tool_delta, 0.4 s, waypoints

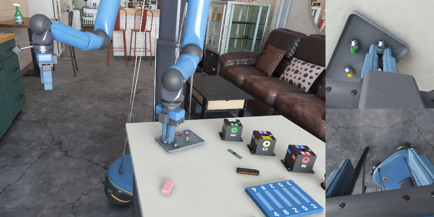R -449 314 925, -1 100 -5, -51 4 86, 94. L 45 446 763, 0 100 0, -79 0 61, 11. Base. Camera 463, 2 40 92, 100 -6 0

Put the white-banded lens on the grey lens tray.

L500500500500500500515 B500500500
